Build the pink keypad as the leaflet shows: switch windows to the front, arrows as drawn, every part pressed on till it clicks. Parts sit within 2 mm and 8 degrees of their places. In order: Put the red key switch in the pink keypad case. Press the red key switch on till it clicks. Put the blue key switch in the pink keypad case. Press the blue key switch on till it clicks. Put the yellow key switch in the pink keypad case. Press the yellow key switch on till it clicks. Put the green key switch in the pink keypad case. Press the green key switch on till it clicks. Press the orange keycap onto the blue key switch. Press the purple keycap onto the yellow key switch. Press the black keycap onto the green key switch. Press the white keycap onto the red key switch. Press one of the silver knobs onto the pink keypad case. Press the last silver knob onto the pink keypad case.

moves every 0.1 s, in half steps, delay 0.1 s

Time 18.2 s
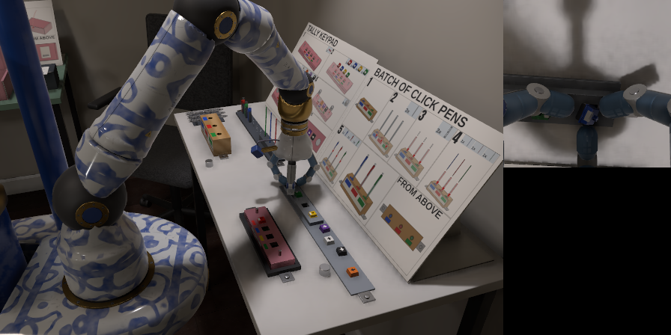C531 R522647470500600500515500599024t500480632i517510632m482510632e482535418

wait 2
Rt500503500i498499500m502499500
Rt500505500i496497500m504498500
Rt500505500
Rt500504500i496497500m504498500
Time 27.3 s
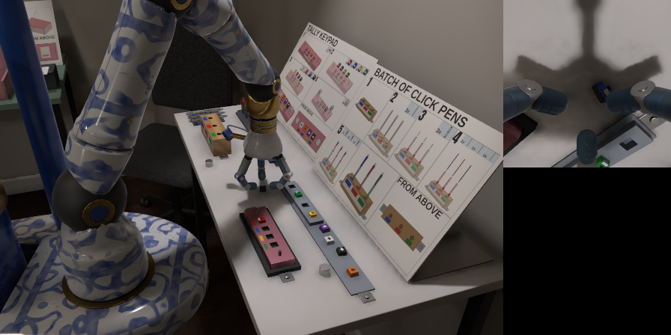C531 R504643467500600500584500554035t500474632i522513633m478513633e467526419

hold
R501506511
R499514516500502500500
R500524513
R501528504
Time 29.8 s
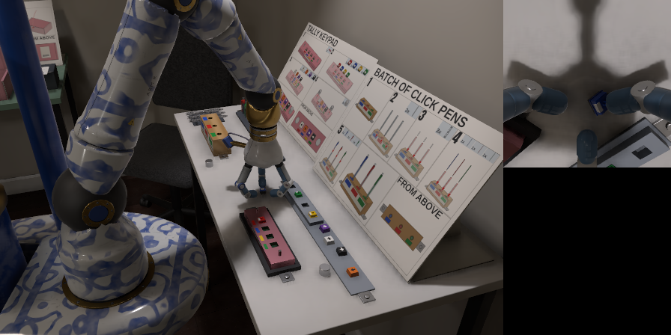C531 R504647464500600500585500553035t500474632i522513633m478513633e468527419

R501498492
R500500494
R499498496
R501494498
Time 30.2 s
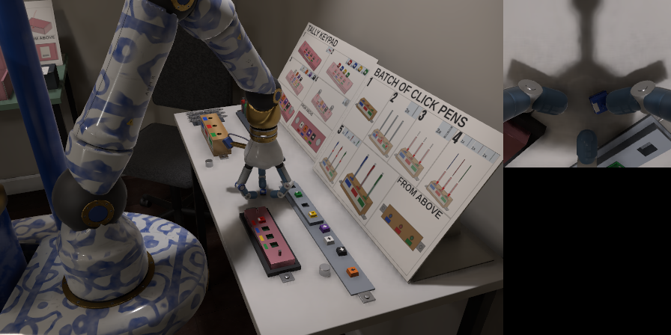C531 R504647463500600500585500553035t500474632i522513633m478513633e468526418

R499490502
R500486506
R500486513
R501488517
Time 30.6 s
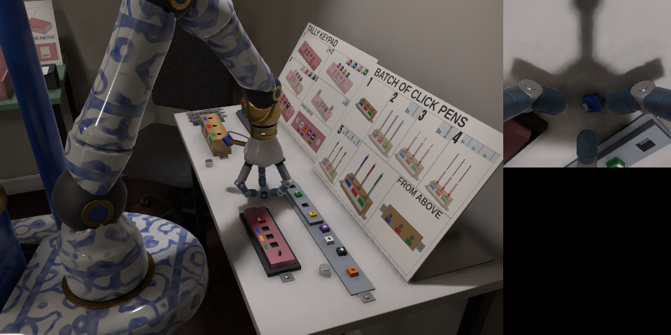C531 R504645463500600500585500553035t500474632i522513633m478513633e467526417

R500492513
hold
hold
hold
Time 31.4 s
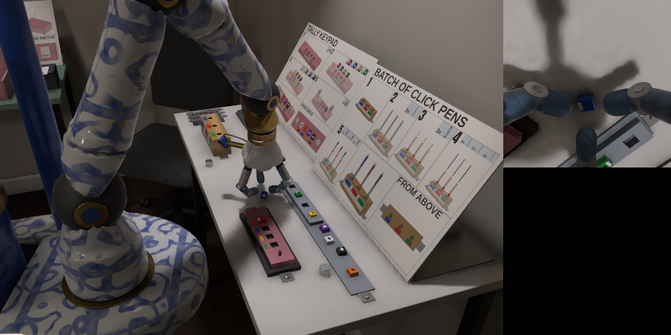C531 R504644463502597522577484561027t500479632i519511633m481510633e465523410

R503518503520498496500t500501499i497498498m504498498
R503518503509500499500t500501500i499499500m501499500
R500516506t500501499i497499499m503498499
R501512504t500500501i500500501m500500501
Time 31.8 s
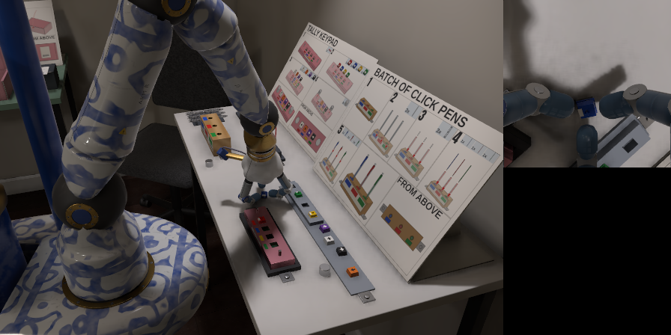C531 R505647464505594535576474560023t500480632i517510632m483509632e469524403

R501506503t500501500i499499500m501499500
Rt500503499i497498498m504498498
R500500500t500501501i500500501m500500501
Rt500500501m499501501
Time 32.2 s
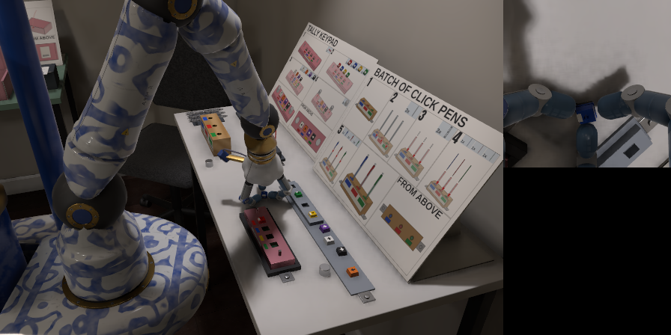C531 R505649464505594535576474560020t500481632i515509632m485509632e471525404

Rt500501501i500500501m500500501
Rt500505500i496498500m504498500
Rt500505500
Rt500505500i496498500m504498500
Rt500499500i499500500m501500500
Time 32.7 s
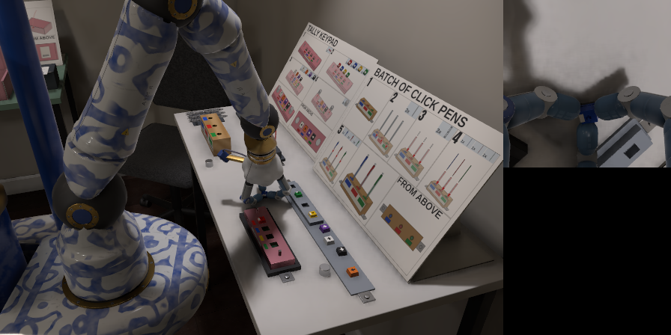C531 R505649464505594535576474560014t500485633i513508633m487507633e471525404

Rt500501498i497498498m503498498
Rt500503497i494496496m505497496
Rt500505497i494496495m506496496
hold
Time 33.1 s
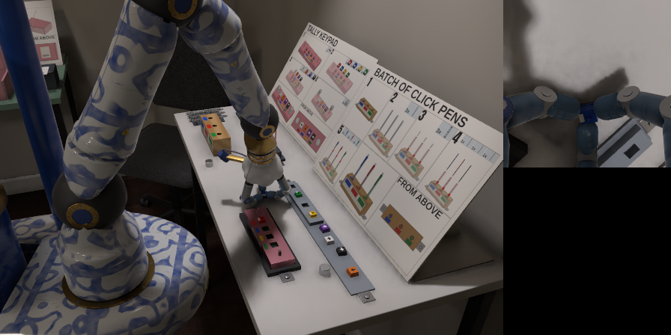C531 R505649464505594535576474560014t500485632i513507633m488507632e471525404

Rm505497496
R500500500497500501500
R499490497487500502500
R497478495471502505500
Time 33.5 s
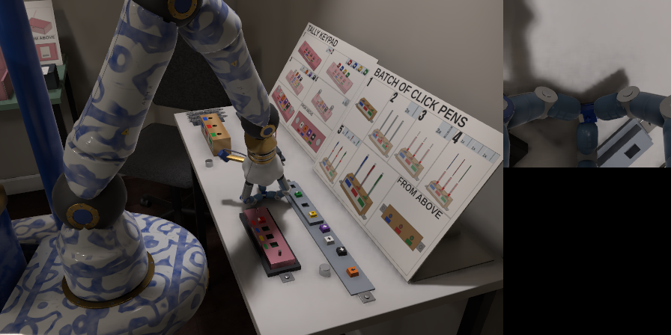C531 R505648464504595531576477561013t500485632i513507632m488507632e469524406

R499462479457522509500
R502450454450546511500
R503452427463572511500
R501468408484592505500
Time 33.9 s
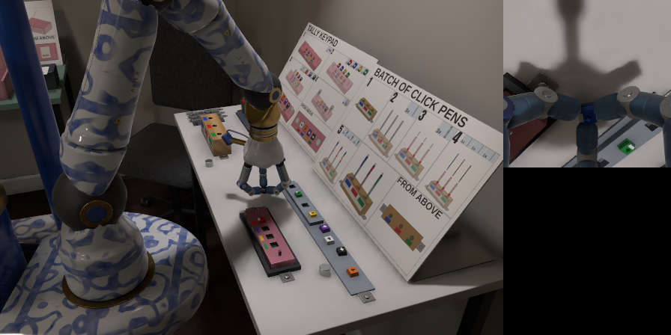C531 R505640457501600504589497546013t500485632i513507632m488507632e462522412

R500484397495600503500
R498496396497600501500
R500508411497586501500
R500516430498566499500
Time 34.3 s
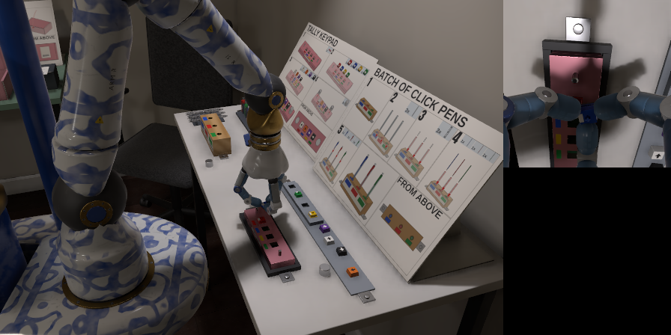C531 R505638435500600501597500476013t500485632i513507632m488507632e454519406

R500518462498538499500
R501518485
R501512498
R500506500
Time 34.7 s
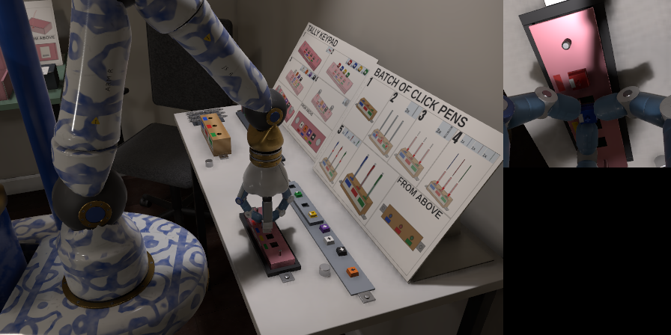C531 R505642428500600500589500454013t500485632i513507632m488507632e454519405

R500502500
hold
hold
hold
R500504500500492500500
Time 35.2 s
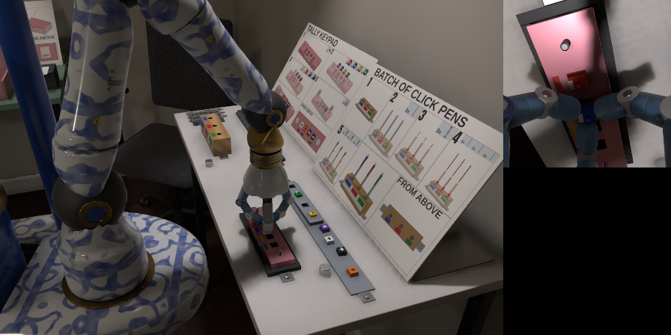C531 R505642428500600500589500454013t500485632i513507632m488507632e454519405

R498506499500486500500
R498506499500488500500
R500504500
R500504500
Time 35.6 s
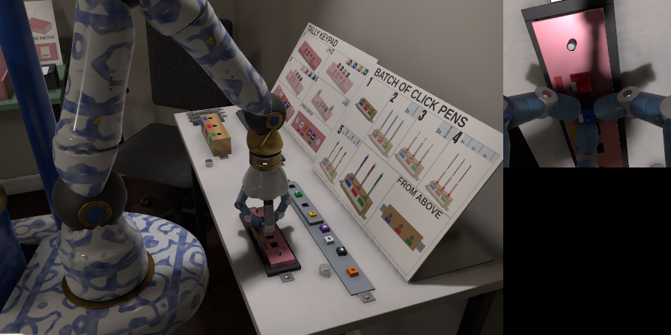C531 R505643428500600500592500461013t500485632i513507632m488507632e455519405

R500504500
R500506500
R500506500
R500504500
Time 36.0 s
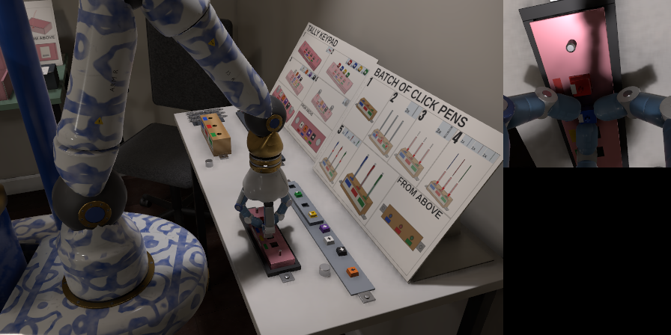C531 R505644428500600500592500461013t500485632i513507632m488507632e456519406

hold
hold
Rt500502499i497498498m503499499
Rt500500501i499500500m501500500
Rt500499500i501500500m499500500
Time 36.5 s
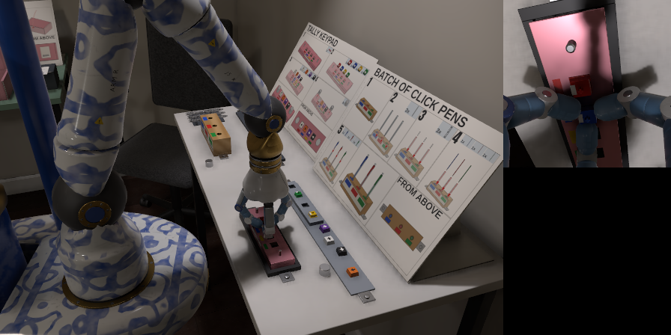C531 R505645428501600500592499461013t500485632i513508632m488507632e456520406

Rt500498500i502501500m498501500
Rt500497500i503501500m497501500
R500500500m498501500
Rt500498500i501501500
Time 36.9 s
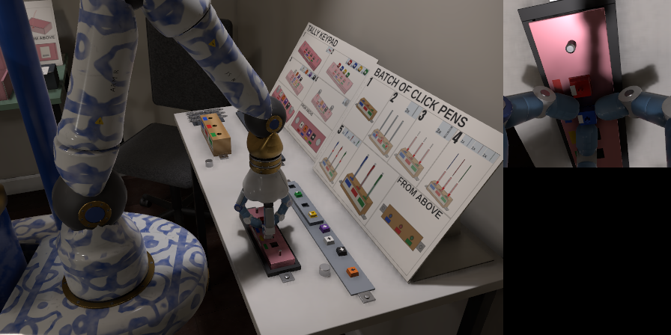C531 R505645428500600500592500461017t500483632i515508632m486508632e456520406

hold
R500492500
R501480498m499501500
R501478498
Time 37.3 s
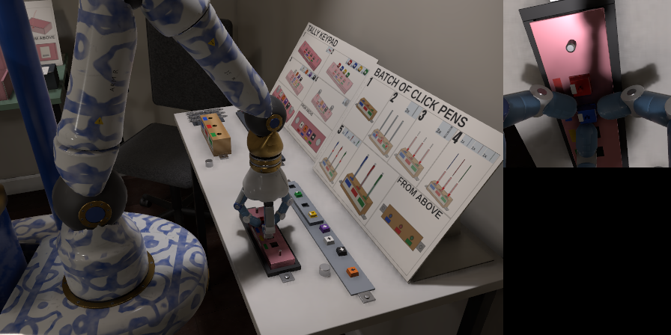C531 R505644428500600500592500461019t500482632i515509632m485508632e456519406

hold
Rt500500501
Ri501500501
R500498500
R500500500t500505500i496498501m504498501
hold
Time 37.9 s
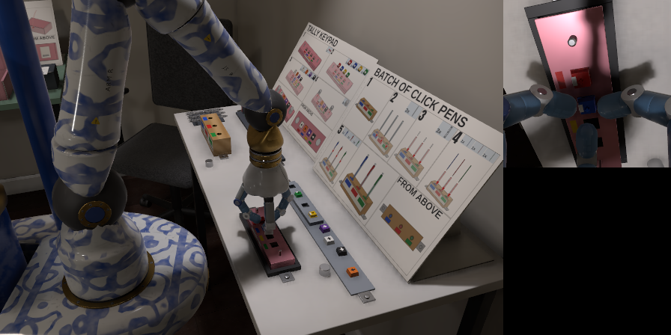C531 R505641428500600500592500461020t500482633i516509633m484509632e454519405

R500502500t500505500i495497500
R500502500t500500499i499499499m501499499
R500504500t500502498i496498497m504498497
Rt500502500i498499500m503499500
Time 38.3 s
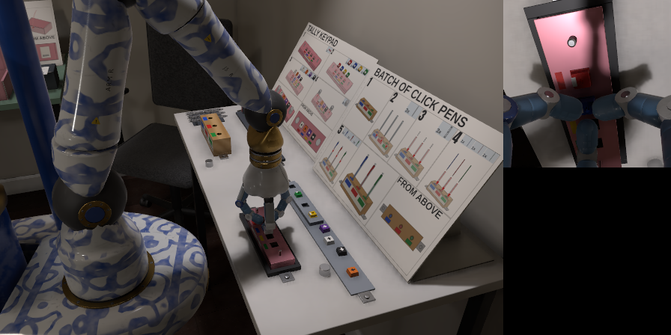C531 R505642428500600500592500461011t500487633i512507633m488507633e454519405

R500506500t500501500i498499499m502499499
R500512500t500502499i496498498m503498498
R500516500t500501501i500500501m500499501
R500518500t500501500i499499500m501499500
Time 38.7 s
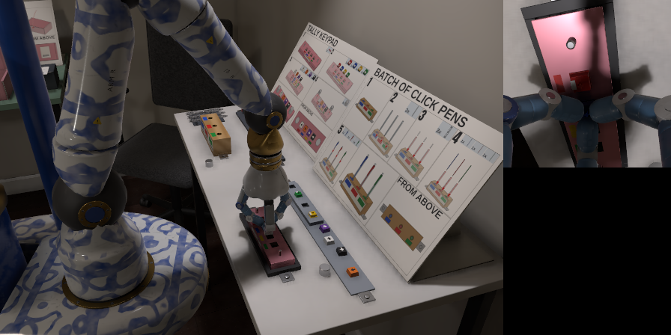C531 R505643428500600500592500461006t500488631i509505631m491506631e455519405

R501518498t500502500i497498499m503498499
Rt500503499i496497498m504497498
Rt500503500
hold
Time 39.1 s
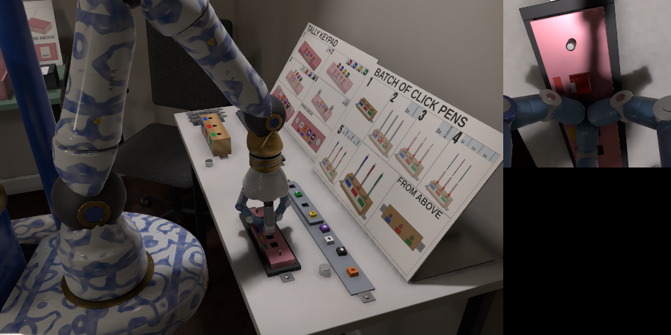C531 R505644428501600500592499461003t500489630i507505629m492505629e456519406

hold
R500490500t500500501i498499500m503499500
R503470503t500496503i502502502m498502502
R527470515500502500500t500492502i508505502m493505502
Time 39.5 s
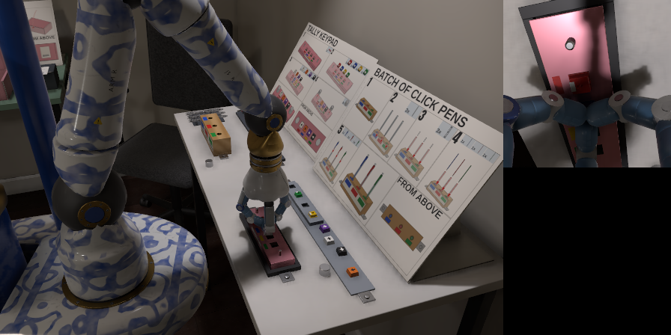C531 R505643428500600500592500461001t500491630i507504630m492504630e455519405

R554486528500506500500t500491502i509506502m491506502
R584498545500508500500
R598500553500508500500t500497501m496502501
R591506549500508500500i502501501
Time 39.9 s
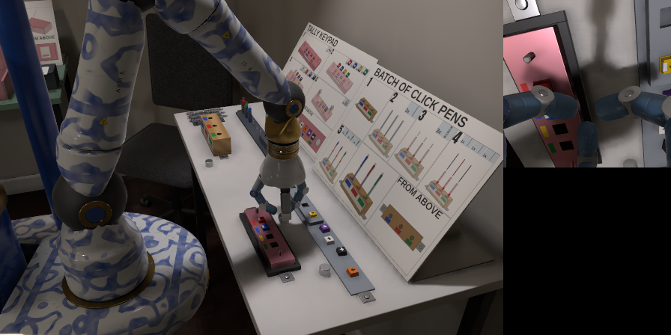C531 R516639434500600500590500457019t500482632i515508632m485509632e461521408

R572512538
R539514521
R515514507
R502508501501502498500
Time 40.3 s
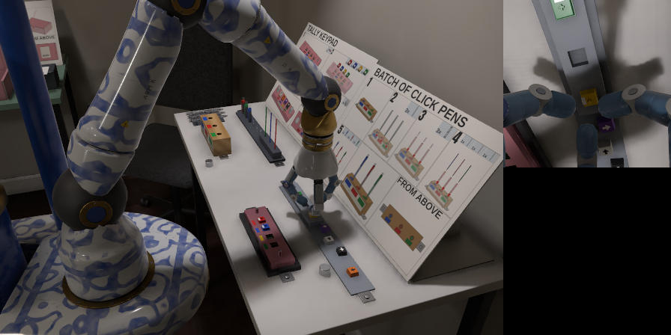C531 R531642442499600499589500454022t500481633i516509633m484509632e473528415

hold
hold
R499512497
R497524497
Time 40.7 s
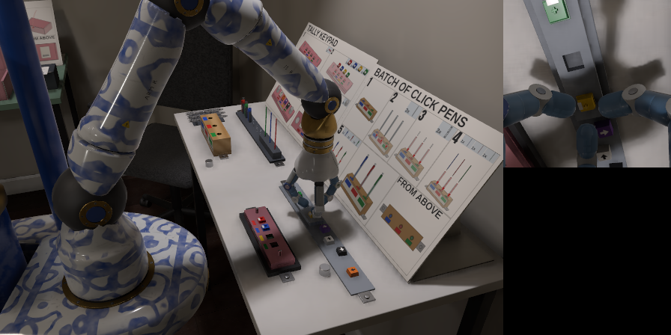C531 R531643442500600500588500453022t500481633i516509633m484509632e473528415

R499524497
R501514498
R500506500
R500502500
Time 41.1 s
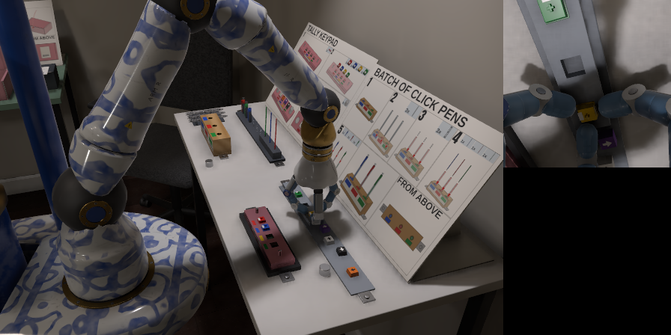C531 R531647441500600499588500453022t500481633i516509633m484509632e475530416

hold
hold
Rt500505500i496498500m504498500
hold
Rt500505500i496498500
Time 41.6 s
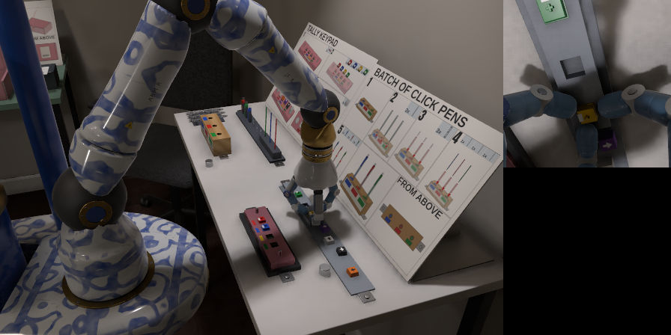C531 R531647441500600500588500453018t500483633i515509633m485509632e475530416

Rt500502500i496498500m504498500
Rt500499500i496497500m500499500
Rt500501498i498499498m502498498
Rt500504497i495497496m505497496
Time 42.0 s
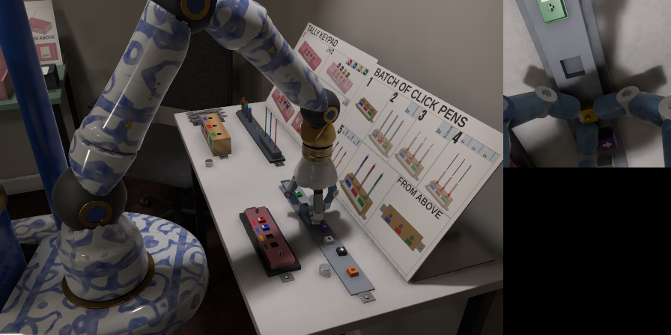C531 R531647441500600500588500453014t500484633i512507633m487507633e475530416

Rt500506496i494497495m507497495
Rt500505498i495498497m506497497
Rt500504498m505497497
R500494500
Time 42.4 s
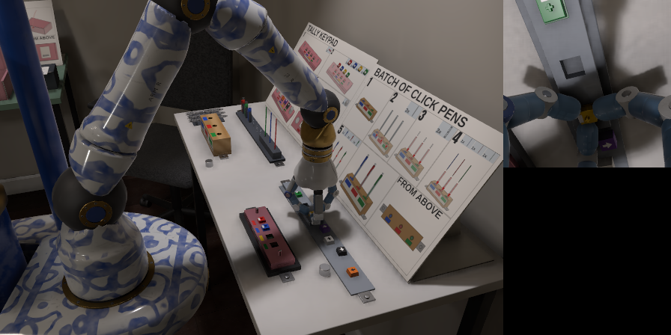C531 R531647441500600500588500453013t500485632i512507632m487508633e475530416

R500482500i495497496m506496496
R487466489
R462452468
R436456445i494497496
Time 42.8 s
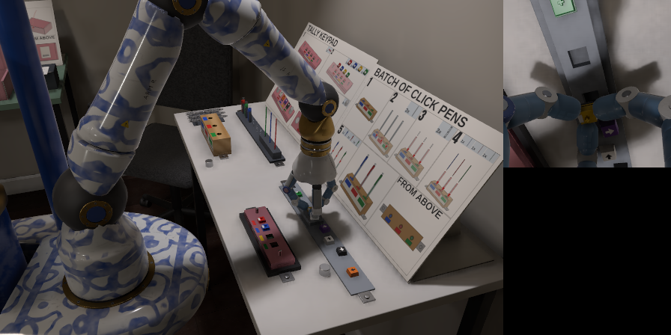C531 R529642440500600500588500453013t500485632i512507632m487508633e473528415

R412476427
R409496426
R420506436
R449514458
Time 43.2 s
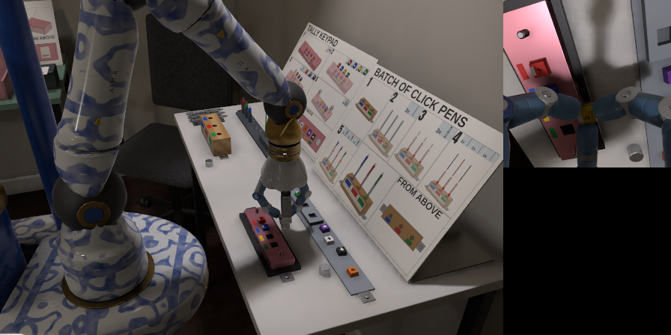C531 R512638426501600500588499453013t500485632i512507632m487508633e457520405

R475522479t500503498i496498497m505497496
R496522494499500502500
R501514498
R500506500
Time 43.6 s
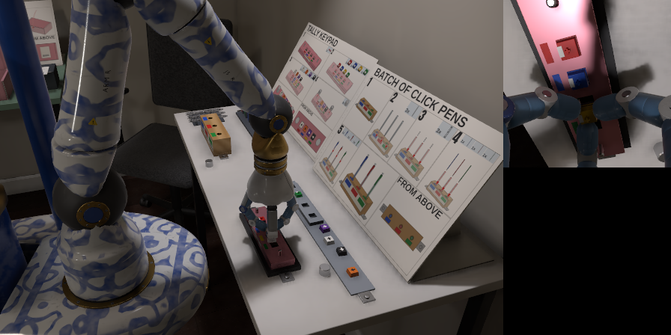C531 R507642422500600500588500453013t500485632i512507632m487508633e454519403

hold
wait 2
R500502500
R499504502500502500500
R499504502500504500500
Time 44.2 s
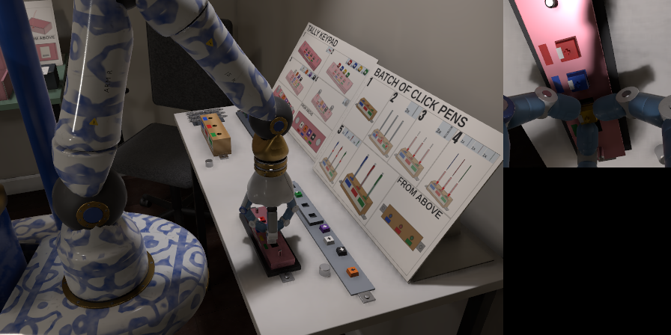C531 R507642422500600500588500453013t500485632i512507632m487508632e455519404

R498504499
hold
R501504498
R500506500
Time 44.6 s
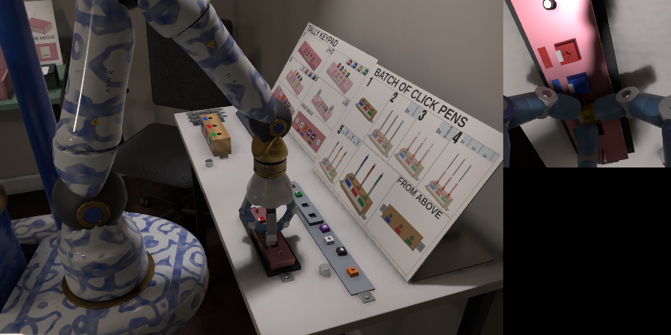C531 R506643422500600500588500452013t500485632i512507632m487508632e455519404

R500508500
hold
Rm504496497
hold
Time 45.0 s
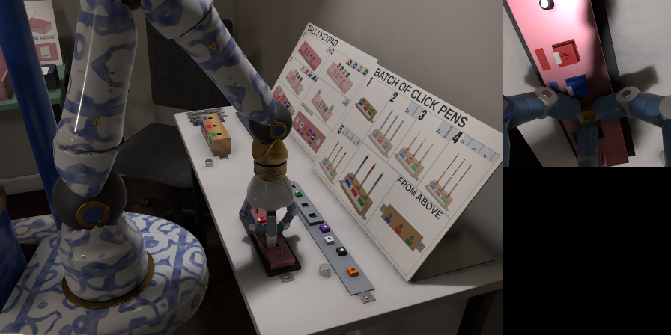C531 R507644422500600500588500452014t500485632i513507632m487508632e456519404

hold
Rt500501499i498499499m502498498
R500500500t500501500i499500500m501500500
Rt500499500i501501500m499501500
Rt500498500i502501500m498501500
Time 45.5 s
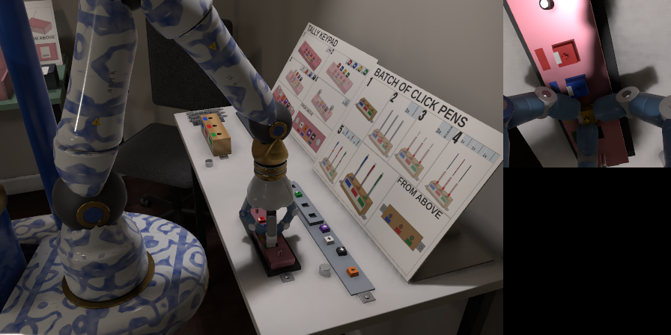C531 R507644422500600500588500452014t500485632i512507632m487508632e456519404

Rt500497500i503501500m497501500
Ri502501500m498501500
Rt500498500i502501500
hold
R500492500
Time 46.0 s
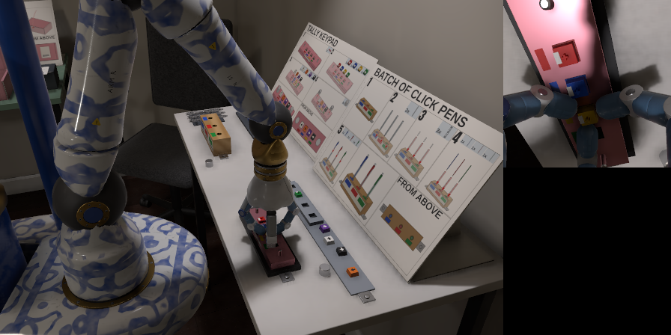C531 R507645422500600500588500452020t500482632i515508632m484509632e457519404

R501482498
R499480497
hold
R500496500
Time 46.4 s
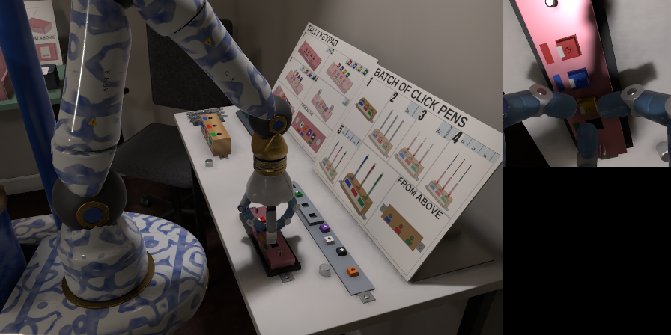C531 R506641421500600500588500452020t500482632i516509632m484509632e454519403

hold
hold
R502502501t500505500i496498500m504498500
hold
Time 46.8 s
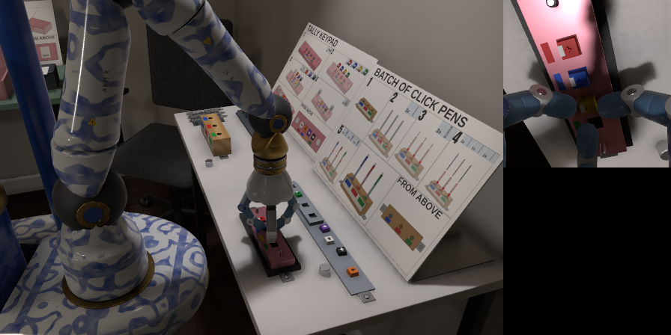C531 R507641421500600500588500452020t500482632i516509632m484509632e454519403

R500504500m504498500
Rt500504500i496498500m504497500
R500502500t500501499i498499499m502499499
R501504498t500501500i499500500m501499500
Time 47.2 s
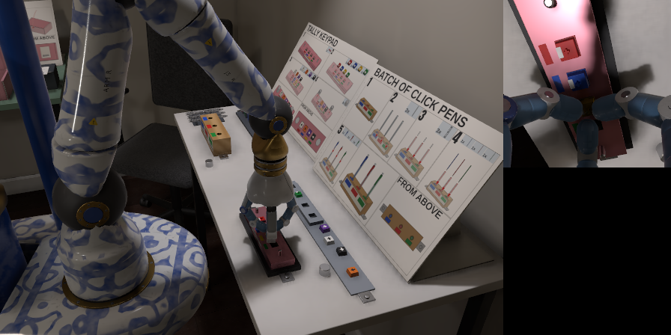C531 R507642422500600500588500452009t500488632i511506632m489507632e454519404

R501510498i499500500m501499500
R500516500t500502499i496498498m504498498
R500516500t500499500i500500501m500500501
R500520500t500501500i498499499m502499499
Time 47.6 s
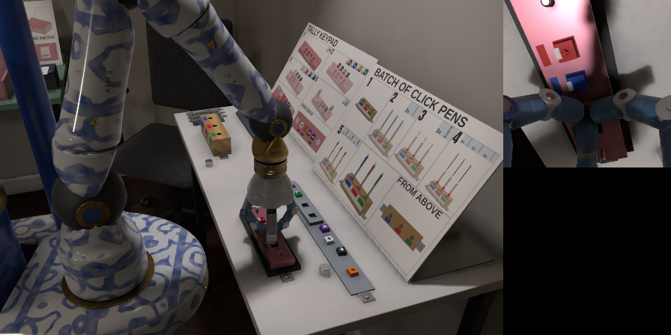C531 R507643421500600500588500452005t500489630i509505630m492505630e456519404

Rt500503500i497498499m503498499
R500516500i497498499
hold
hold
R500490500t500501501i499499500m502499500
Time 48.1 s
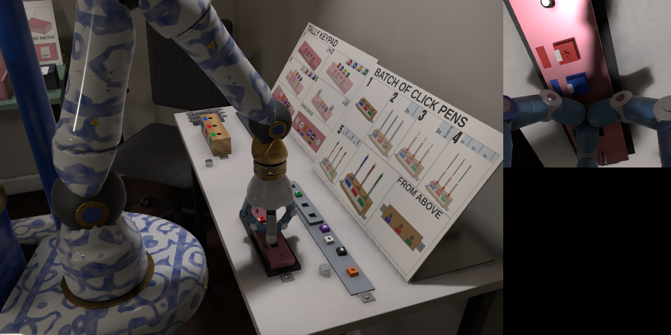C531 R507644421500600500588500452003t500490629i507504629m492505629e456519404

R503470505500502500500t500497502i503502502m498501502
R512470527500518500500t500492503i507505503m492504503
R526486555500538500500t500491503i509506503m491505503
R541498587500560500500i507504502
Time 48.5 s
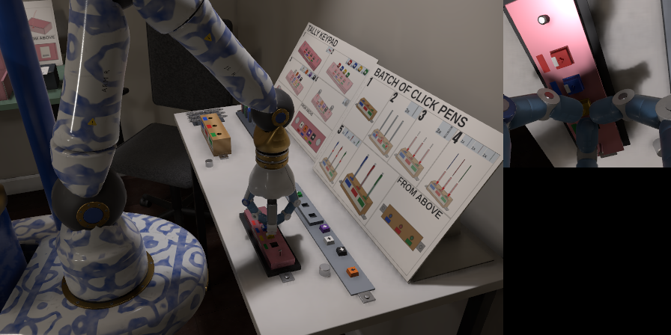C531 R508639425500600500583500444010t500486632i511507631m489506631e454519404

R549500607500574500500t500497500
R554500617500580500500
R553500614502578501500
R543506599503566499500
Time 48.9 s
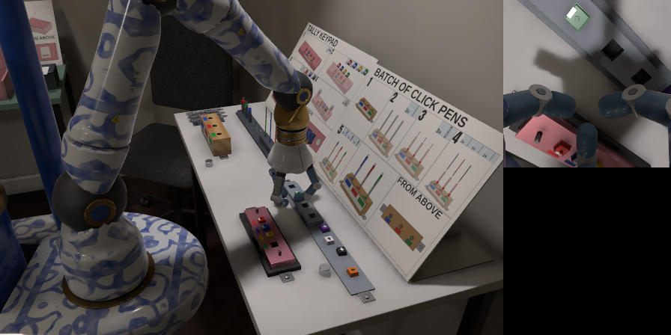C531 R519640448499600499542499409021t500481632i516510633m484509633e463524415

R532512576501552498500
R518514542501528498500
R508514513
R502508501503502499500
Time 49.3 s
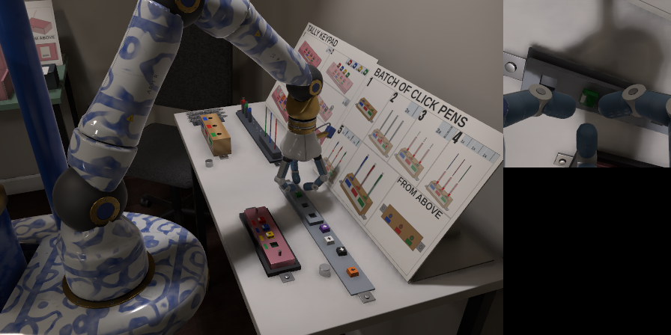C531 R525642461499600499513499401022t500481632i516510633m484509633e470530426

hold
hold
hold
R501512498
R499524497
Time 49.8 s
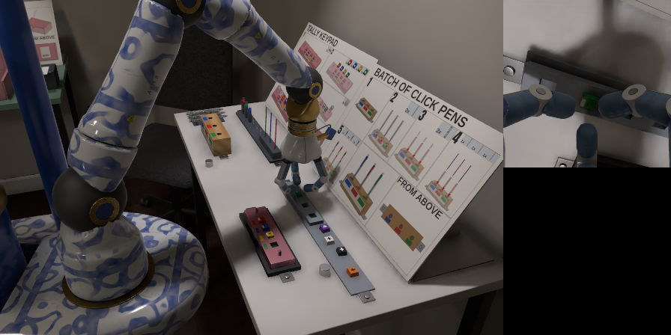C531 R525643461500600500512500401022t500481632i516510633m484509633e470530426

R501524498
R500514500
hold
hold
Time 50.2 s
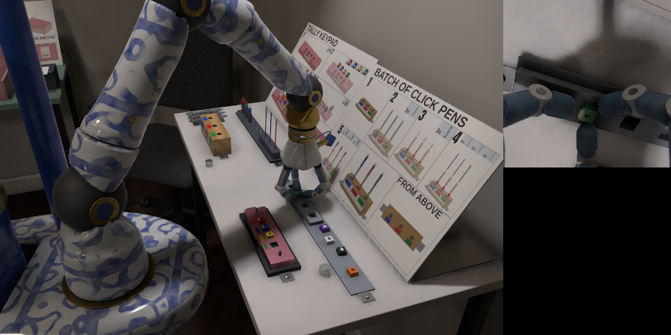C531 R525647461500600500512500401022t500481632i516510633m484509633e472532427

hold
Rt500505500i496497500m504498500
hold
Ri496498500m505497500
Rt500504500i495498500m502499500
